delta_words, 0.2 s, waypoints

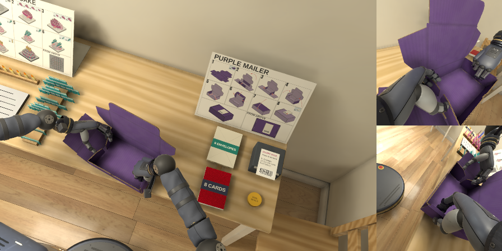R -54 1226 365, 19 98 -8, -90 20 39, 4, tips 17 37 123, 22 56 123, 7 56 122, -10 43 58, -21 41 53. L -236 1191 493, 47 73 -50, -72 0 -69, 60, tips 15 -11 125, 21 -84 126, 6 -88 125, -13 -84 121, -27 -89 109. Base. Camera 1265, 8 89 44, 100 -9 0

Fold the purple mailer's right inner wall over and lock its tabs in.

R up 1 tipaway 2 tipleft 5 close 4t503534481i498487495m499490495r500500498l500500499 L down 2 near 2 tipnear 1 close 2t501500500i500502500m498505500r500503501l500505500 B500500500
